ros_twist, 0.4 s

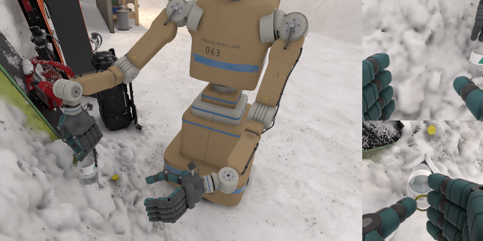R 595 -414 475, 3 3 -100, -19 98 2, 16, tips 0 -23 180, 43 18 183, 14 18 183, -14 18 183, -43 18 183. L 655 -44 460, 53 -84 -15, -85 -53 1, 99, tips 0 64 180, 43 -61 183, 14 -61 183, -14 -61 183, -43 -61 183. Camera 1102 227 1112, -77 -32 -55, -41 91 5

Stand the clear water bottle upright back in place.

right_twist: {linear: {x: 0.000, y: 0.000, z: 0.000}, angular: {x: 0.00, y: 0.00, z: 0.00}}
right_gripper: {position: 0.022}
right_thumb: {thumb_x: 0.000, thumb_y: -0.019, thumb_z: 0.005}
right_index: {index_x: 0.000, index_y: 0.017, index_z: 0.002}
right_middle: {middle_x: 0.000, middle_y: 0.017, middle_z: 0.002}
right_ring: {ring_x: 0.000, ring_y: 0.017, ring_z: 0.002}
right_little: {little_x: 0.000, little_y: 0.017, little_z: 0.002}
left_twist: {linear: {x: 0.000, y: 0.000, z: 0.000}, angular: {x: 0.00, y: 0.00, z: 0.00}}
left_gripper: {position: 0.101}
left_thumb: {thumb_x: 0.000, thumb_y: 0.000, thumb_z: 0.000}
left_index: {index_x: 0.000, index_y: 0.000, index_z: 0.000}
left_middle: {middle_x: 0.000, middle_y: 0.000, middle_z: 0.000}
left_ring: {ring_x: 0.000, ring_y: 0.000, ring_z: 0.000}
left_little: {little_x: 0.000, little_y: 0.000, little_z: 0.000}
